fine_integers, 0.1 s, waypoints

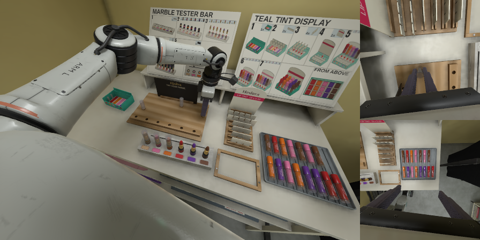R 420 -310 1131, 0 0 -100, 0 -100 0, 128. L 580 137 891, 0 0 -100, -97 -23 0, 21. Base. Head 28 49. Camera 138 36 1335, 57 31 -76, 47 -88 0
41995,-30997,113143,-31410,19,-1,12800,58029,13666,89125,-24607,19496,25,2132,0,0,0,4893,8619

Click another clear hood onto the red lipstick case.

42018,-30939,113175,-31410,17,-1,12800,57445,13694,90124,-24578,19460,144,1030,-77,1,4,4834,8607
